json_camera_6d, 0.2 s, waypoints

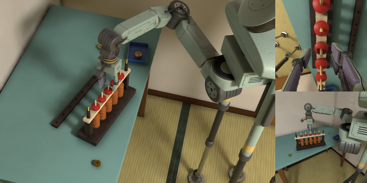R -119 -29 1818, -7 66 75, -88 -40 27, 46. Base. Camera 2300, 7 -65 -75
{"arm": {"position": [-0.119, -0.029, 1.818], "rotation": [-0.474, 0.640, -0.605, -0.878, -0.399, 0.265], "gripper": 0.046}, "base": [0.000, 0.000, 0.000]}

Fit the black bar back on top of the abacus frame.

{"arm": {"position": [-0.118, -0.052, 1.792], "rotation": [-0.472, 0.641, -0.605, -0.879, -0.398, 0.264], "gripper": 0.046}, "base": [0.000, 0.000, 0.000]}
